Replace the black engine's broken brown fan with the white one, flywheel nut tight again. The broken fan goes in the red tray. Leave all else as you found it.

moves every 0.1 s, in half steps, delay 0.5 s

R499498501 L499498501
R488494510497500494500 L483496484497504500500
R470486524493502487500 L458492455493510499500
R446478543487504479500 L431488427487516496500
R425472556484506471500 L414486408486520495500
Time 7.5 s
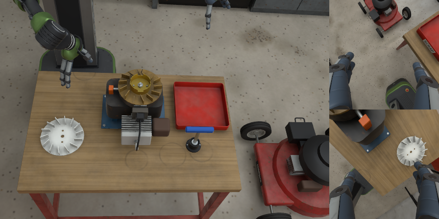C558 R445772458510599488449495414126t500425646i512574647m488574647e383716522 L587771547537592488441514420126t500575645i512426647m488426647e491728574

R414466568479506467500 L407484398484524493500
R407464572479506464500 L404484392483524495500
R409462573478506462500 L404486392483524495500
R410462575478506462500 L405486391482524496500
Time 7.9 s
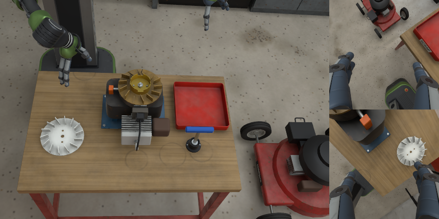C558 R442771460515598485448495415126t500425646i512574647m488574647e379720527 L582771541537592484438512423126t500575645i512426647m488426647e487729573

R410464575478508462500 L406486392482524496500
R409464573478508462500 L406486392482526496500
R410464572478508462500 L404486392483526495500
R410464572478506462500 L404486392483524495500
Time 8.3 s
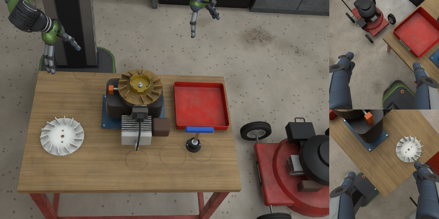C558 R428765471533591473444495417126t500425646i512574647m488574647e364730548 L567768524537588472429508430126t500575645i512426647m488426647e476731573

R418468566479506467500 L404486392483524495500
R428472559481506471500 L406486392482524496500
R449478543487504479500 L406486392482524496500
L406486392482524496500
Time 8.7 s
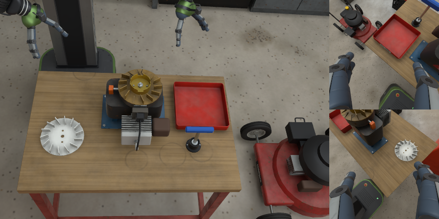C558 R414759482549578461440497420126t500425646i512574647m488574647e353732571 L552766506534584459420503440126t500575645i512426647m488426647e469732574

L405486391482526496500
R496498504499500499500 L406486390483526495500
L406486389483526495500
R499500501 L406486392483524495500
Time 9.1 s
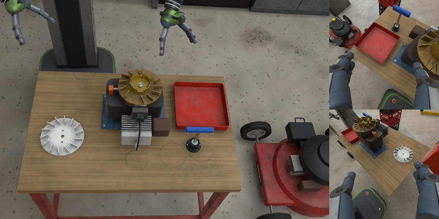C558 R403754492560563452438500422126t500425646i512574647m488574647e354728590 L536764488531579447413501451126t500575645i512426647m488426647e465732575

L406486392482524496500
L406486392482524496500
L406486392482526496500
L406486392482526496500
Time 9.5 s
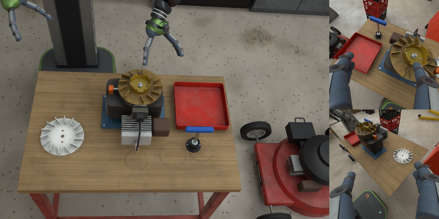C558 R401753493561561451437500422126t500425646i512574647m488574647e355728592 L521762469525573436407500464126t500575645i512426647m488426647e466732574

L409486395483524495500
L414486399484522496500
L433490423489518497500
L459492456
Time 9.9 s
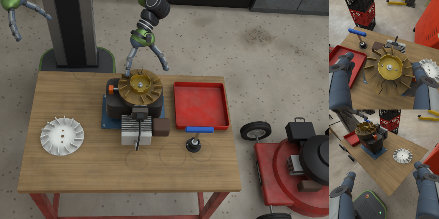C558 R401753493561561450437500422126t500425646i512574647m488574647e355728592 L506760451517566427403499476126t500575645i512426647m488426647e469732570

L483496484
L494496497497502500500
L499498501
hold
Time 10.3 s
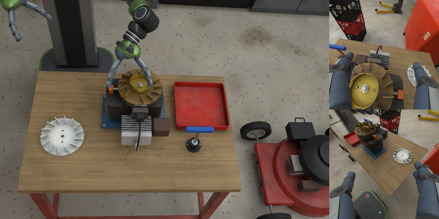C558 R401754492561561450437500422126t500425646i512574647m488574647e355728592 L492758434509559420401500489126t500575645i512426647m488426647e471730561

hold
hold
hold
R497498503 L500496503
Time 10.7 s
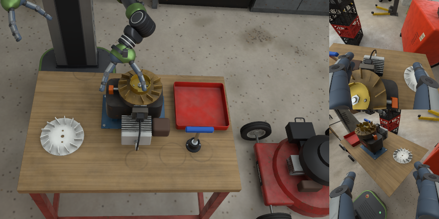C558 R401753493561561450437500422126t500425646i512574647m488574647e355728593 L490757432507557418400500491126t500575645i512426647m488426647e471730559

hold
R499498504
hold
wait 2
B501503500
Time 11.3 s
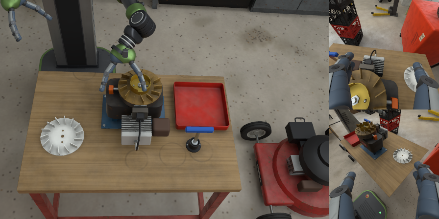C558 R401753493561561450437500422126t500425646i512574647m488574647e355728593 L490757432507557418400500491126t500575645i512426647m488426647e472730559

B503510499
B507521498
B510532497
B513542496
B515550495
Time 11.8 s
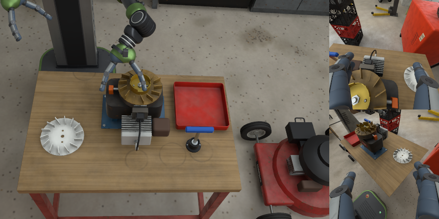C558 R401753493562561450437500422126t500425646i512574647m488574647e355728593 L490757432507557418400500491126t500575645i512426647m488426647e472730559

B518556494
B519560494
L497498503 B520563493
B520564493
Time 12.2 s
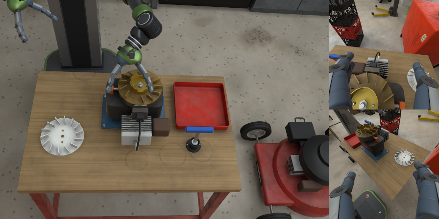C558 R412753490561561450437500423126t500425646i512574647m488574647e367728590 L500757429507557418400500492126t500575645i512426647m488426647e484730556

B520564493
B519562494
B518557495
B516551495
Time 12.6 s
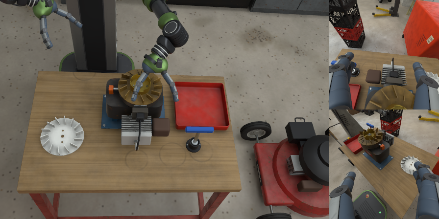C558 R437753484560561449435500424126t500425646i512574647m488574647e393728585 L524757421505557418400500494126t500575645i512426647m488426647e509730549

B514544496
B511535496
B508525497
B504514498
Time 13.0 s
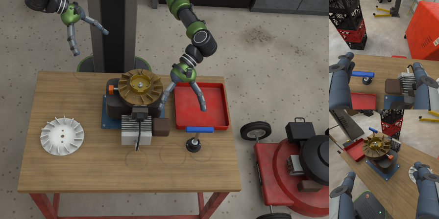C558 R462753478559562448434500425126t500425646i512574647m488574647e420728580 L548757413503557418400500496126t500575645i512426647m488426647e535730541

hold
hold
hold
hold
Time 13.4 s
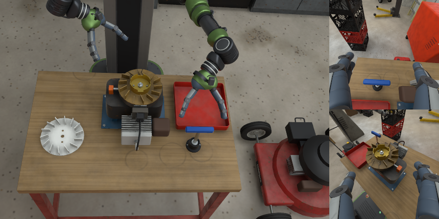C558 R477753474558562447433500426126t500425646i512574647m488574647e436728576 L562758408502557418400500497126t500575645i512426647m488426647e550730536

hold
hold
hold
hold
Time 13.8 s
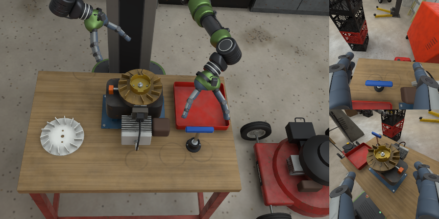C558 R477753474559561447433500426126t500425646i512574647m488574647e437728576 L562757408502557418400500497126t500575645i512426647m488426647e551730536

hold
hold
hold
hold
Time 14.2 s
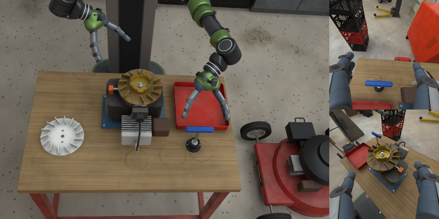C558 R478753473558562447433500426126t500425646i512574647m488574647e437728576 L563757408502557418400500497126t500575645i512426647m488426647e551730536

hold
R500502503 L500502503
R500514503e500514500 L500512503e500514500
R499528502e500530500 L500528503e500530500
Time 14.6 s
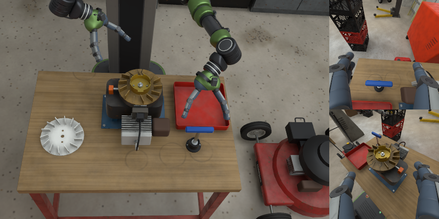C558 R477753474559561447433500426126t500425646i512574647m488574647e437728576 L562757408502557418400500497126t500575645i512426647m488426647e551730536

R499540502e501544498 L499540502e500544500
R499538502e501542498 L499538502e500542500
hold
hold
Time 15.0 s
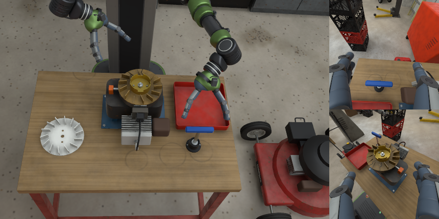C558 R478754474558561447433500426126t500425646i512574647m488574647e437728576 L563758408502557418400500497126t500575645i512426647m488426647e551730536

hold
hold
L501512508
L503526513
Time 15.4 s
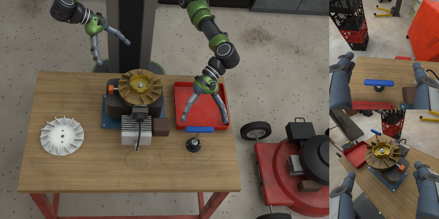C558 R477760473559561447433500426126t500425646i512574647m488574647e437734576 L562764408502557418400500497126t500575645i512426647m488426647e551737536

L506548521
L507564526500498500500
L508574531
L507572529
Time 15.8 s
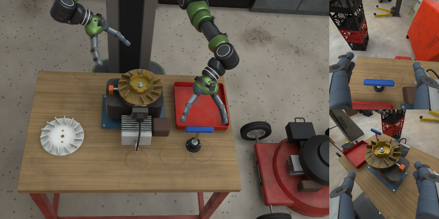C558 R477760474559561447433500426126t500425646i512574647m488574647e437735576 L562764408502557418400500497126t500575645i512426647m488426647e551737536

L505558522
L501542514
L500524506
L500512503
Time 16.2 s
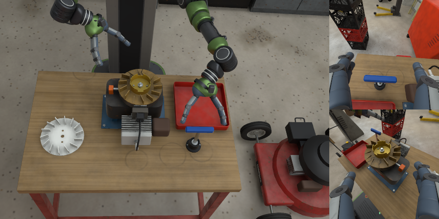C558 R477760474558561447433500426126t500425646i512574647m488574647e437735576 L563774411503557418400500497126t500575645i512426647m488426647e551738539

hold
hold
hold
L499508502
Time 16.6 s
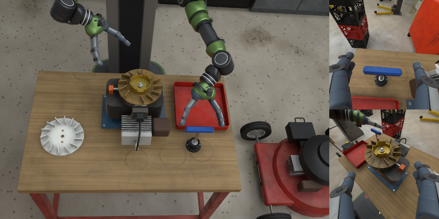C558 R477760474558561447433500426126t500425646i512574647m488574647e437735576 L564782414503557418400500496126t500575645i512426647m488426647e550738541

L499520502
L499534502
L499542502
L499542502
L499536502
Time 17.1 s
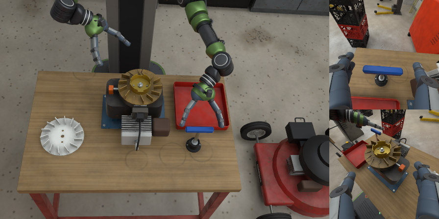C558 R477760474558561447433500426126t500425646i512574647m488574647e437735576 L564782414503557418400500496126t500575645i512426647m488426647e550738540

L499528502
L499518502
L500512503
L500506503
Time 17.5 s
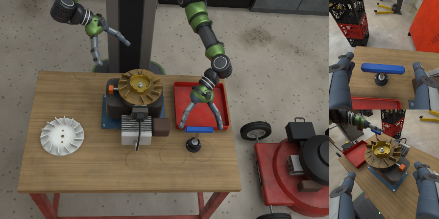C558 R477760474558561447433500426126t500425646i512574647m488574647e437735576 L564788414503557418400500496126t500575645i512426647m488426647e551738539

hold
hold
L499500502
hold
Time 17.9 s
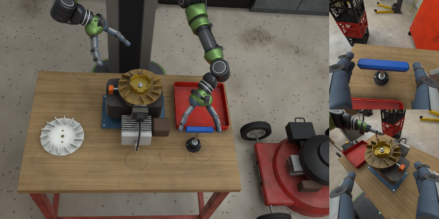C558 R477760474558561447433500426126t500425646i512574647m488574647e437735576 L564793414503557418400500496126t500575645i512426647m488426647e551737538

hold
hold
Lt500491500i500509500m500509500
Lt500488500i500512500m500512500
Lt500489500i500511500m500511500
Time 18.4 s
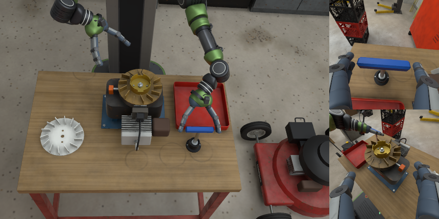C558 R477760474558561447433500426126t500425646i512574647m488574647e437735576 L564794414503557418400500496126t500575645i512426647m488426647e551737538

Lt500489499i500511499m500511499
Lt500496500i500499500m500499500
Lt500489502i500507502m500507502
Lt500477503i500517503m500518503
Lt500469501i500527502m500527502
hold
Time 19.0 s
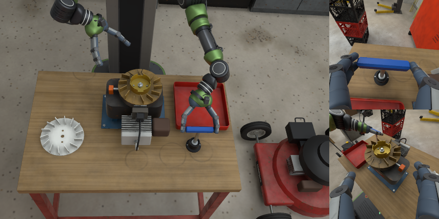C558 R477760474558561447433500426126t500425646i512574647m488574647e437735576 L564794414503557418400500496107t500563645i512438647m488438647e551737538

Lt500469500i500529501m500529501
hold
hold
L500480503
L500462503
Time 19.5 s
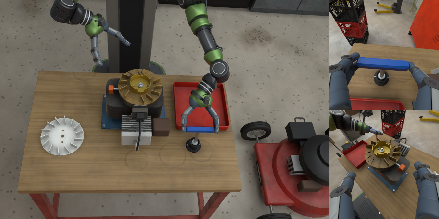C558 R477760474558561447433500426126t500425646i512574647m488574647e437735576 L564794414503557418400500496104t500559646i512438647m488439647e551737538

L499440502
L499426502
L499406502
L499388502
L497370503
L495362506
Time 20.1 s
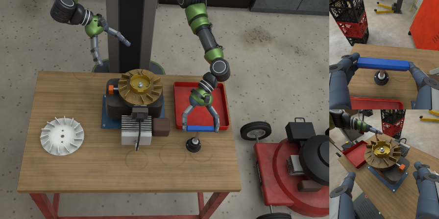C558 R477760473558561447433500426126t500425646i512574647m488574647e437735576 L564790414503558418400500496104t500559646i512439647m488439647e551738539

L480362515
L461368527
L436382542
L417400555
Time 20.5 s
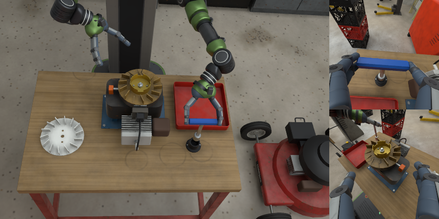C558 R477760474558561447433500426126t500425646i512574647m488574647e437735576 L564773414503558418400500496104t500559646i512439647m488439647e550738541

L401420565
L391436570
L386448574
L384458575
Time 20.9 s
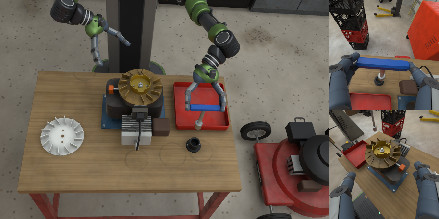C558 R478760473558561447433500426126t500425646i512574647m488574647e437735576 L559752417503558418400500496104t500559646i512439647m488439647e549738544

L383464577
L383470577
L382470578
L382474578
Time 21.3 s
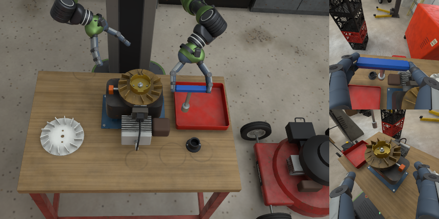C558 R477760474558561447433500426126t500425646i512574647m488574647e437735576 L542741428504558418400500496104t500559646i512439647m488439647e546739554

L387486575
L401502568
L430520549
L460532529
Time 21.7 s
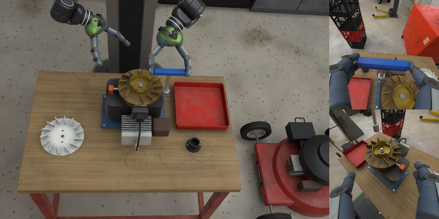C558 R477760474558561447433500426126t500425646i512574647m488574647e437735576 L523736440504558418400500496104t500559646i512439647m488439647e547738565

L484532513
L495524506500502500500
L499514502
L499508502500502500500
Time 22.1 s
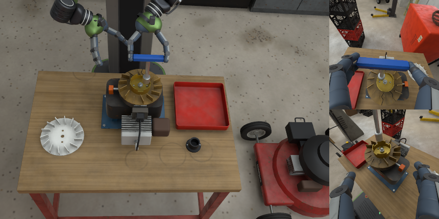C558 R477760474559561447433500426126t500425646i512574647m488574647e437735576 L507735451504557418400500496104t500559646i512439647m488439647e554737570

hold
hold
hold
hold
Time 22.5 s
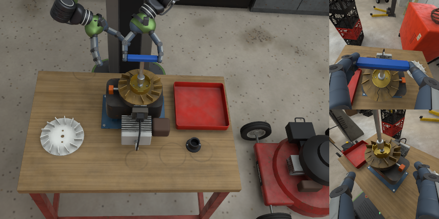C558 R477760474558561447433500426126t500425646i512574647m488574647e437735576 L505740452503557418400500496104t500559646i512439647m488439647e555736572

L500500500
L500502497500502500500
L500506497
L500510497
L500510500
L500512503
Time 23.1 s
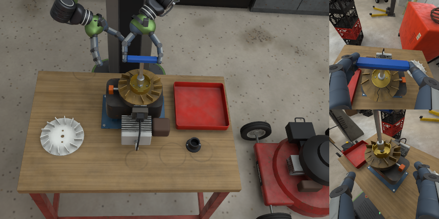C558 R477760474559561447433500426126t500425646i512574647m488574647e437735576 L505741452503557418400500497104t500559646i512439647m488439647e555736572

L500510503
L500510503
L500508503
L500508503
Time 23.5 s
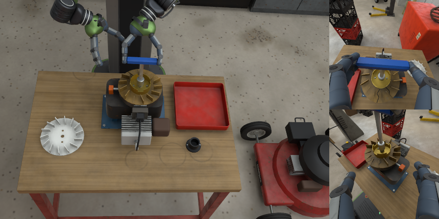C558 R477760474559561447433500426126t500425646i512574647m488574647e437735576 L504742451502557418400500498104t500559646i512439647m488439647e555736572

L500506503
L500508503
L499508502
L499510502
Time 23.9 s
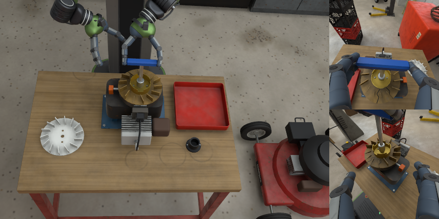C558 R477760474559561447433500426126t500425646i512574647m488574647e437735576 L504744451502558418400500498104t500559646i512439647m488439647e555736573

hold
L500504503
hold
hold
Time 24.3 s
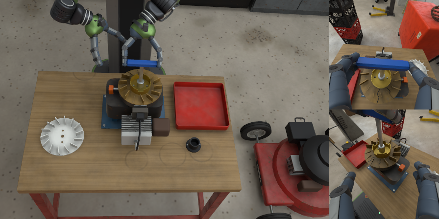C558 R477760474559561447433500426126t500425646i512574647m488574647e437735576 L505746451502557418400500498104t500559646i512439647m488439647e555736573

hold
hold
L499502502t500484501i500514501m500514501
L499504502t500499500i500500501m500500501
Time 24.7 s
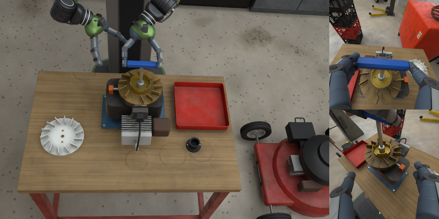C558 R477760474559561447433500426126t500425646i512574647m488574647e437735576 L505746451502557418400500498104t500559646i512439647m488439647e556736573

L499502502t500501500i500499500m500499500
Lt500503500i500498500m500498500
L500498500t500504500i500498500m500497500
L500496500t500510500i500493500m500492500
L500492500t500512500i500491500m500491500
R500496500500502500500 L502486501
R499484489500508500500 L504470501
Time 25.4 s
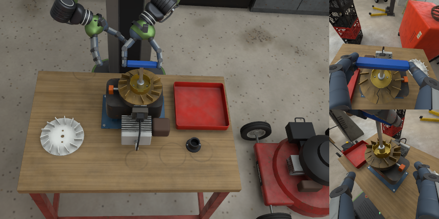C558 R477760474559561447433500426126t500425646i512574647m488574647e437735576 L504747451502557418400500498108t500561645i512436647m488436647e556736573

R499466473502518501500 L511454496500504500500
R499444452502530501500 L544456479503514500500
R497426438502540501500 L578466461507524498500
R498414428502546501500 L606478445508534499500
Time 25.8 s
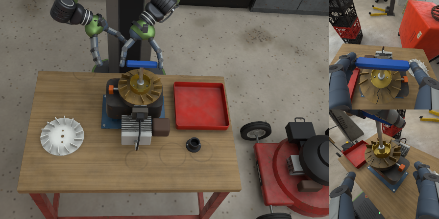C558 R477760474558561447433500426126t500425646i512574647m488574647e437735576 L504746451502557418400500498126t500573646i512428647m488427647e555736573

R498412425503548503500 L618484440510538498500
R498434428503544500500 L622494438508538499500
R499464439503538500500 L617504442508536499500
R499502460500526500500 L586530460507526498500
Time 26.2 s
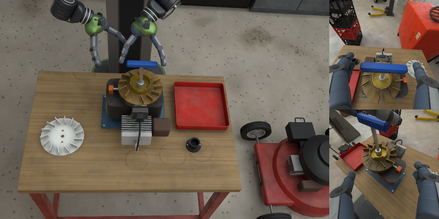C558 R477755469552562442425500433126t500425646i512574647m488574647e436735574 L508741449499558419400500502126t500575645i512426647m488426647e551737571

R500526479 L548548483
R497528482 L521546512
R493518474500502500500 L510526535
R491506461 L509508555
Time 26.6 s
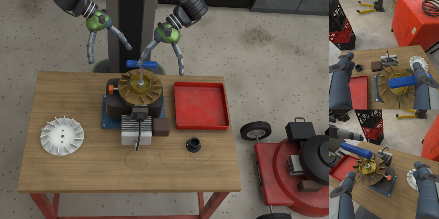C558 R476742456535564432411500454126t500425646i512574647m488574647e434737566 L526739440483562424402500522126t500575645i512426647m488426647e546739554

R494502451 L506502565
R503500440 L495500577
R517500433 L479500584
R534498437 L460500582
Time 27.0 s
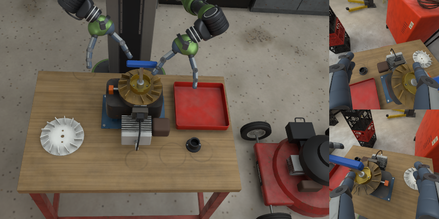C558 R476745451529564429407500462126t500425646i512574647m488574647e434737565 L535745437476564427405500531126t500575645i512426647m488426647e546739552

R549498445 L445498569
R562498463 L434498547
R564494483 L437496523
R521480515 L480480486
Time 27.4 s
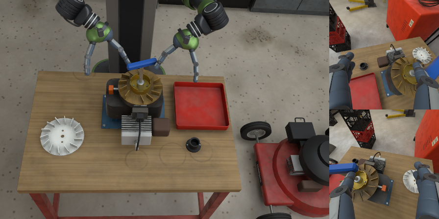C558 R475746442529565429407500463126t500425645i512574647m488574647e435738555 L535746447477564427405500530126t500575646i512426647m488426647e543738563

R474462546 L527460449t500501500
R455452582 L539450413
R471454606 L517454389
R512468617 L473470383
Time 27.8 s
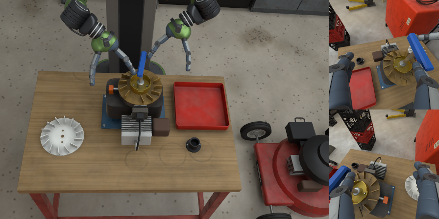C558 R483746434529565429407500463126t500425645i512574647m488574647e436739546 L526746457477565427405501530126t500575646i512426647m488426647e543736574

R544490613 L439490389
R553528583 L434528421
R538558548 L452556457
R491556508 L503554490
